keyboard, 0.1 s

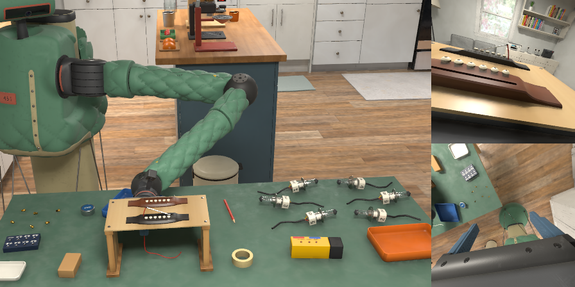R -670 451 1318, 0 100 0, -99 0 11, 110. L -178 731 1050, 9 0 -100, -100 -1 -9, 0. Camera 834, 0 43 90, 100 0 0

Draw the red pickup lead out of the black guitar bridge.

-
